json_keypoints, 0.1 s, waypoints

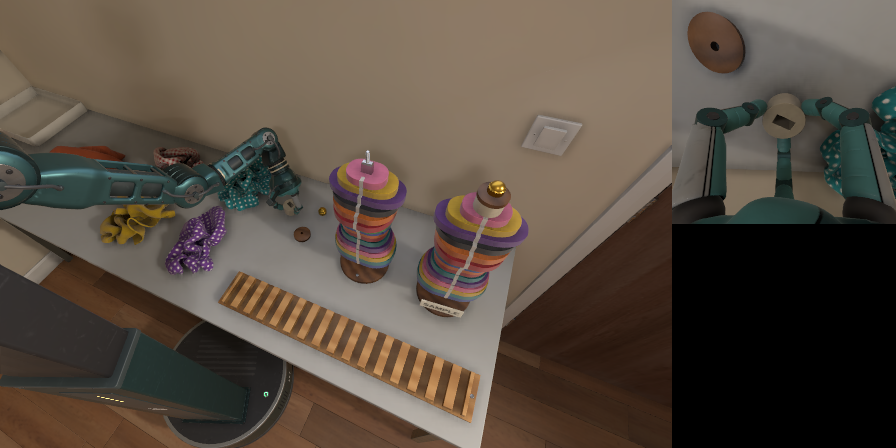R 416 -343 840, 0 1 -100, 75 66 0, 47, tips 0 -31 152, 28 16 152, -27 16 152. Base. Camera -260 -562 1692, 57 6 -82, 2 -100 -6
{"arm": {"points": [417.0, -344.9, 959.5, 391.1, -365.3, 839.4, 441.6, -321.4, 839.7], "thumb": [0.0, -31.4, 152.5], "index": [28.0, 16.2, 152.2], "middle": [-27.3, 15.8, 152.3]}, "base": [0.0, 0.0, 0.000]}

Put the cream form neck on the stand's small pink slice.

{"arm": {"points": [417.3, -353.9, 988.3, 396.8, -370.0, 868.2, 437.0, -335.3, 868.4], "thumb": [0.0, -26.2, 151.0], "index": [23.5, 13.5, 150.7], "middle": [-20.9, 11.7, 150.1]}, "base": [0.9, 0.0, 0.000]}
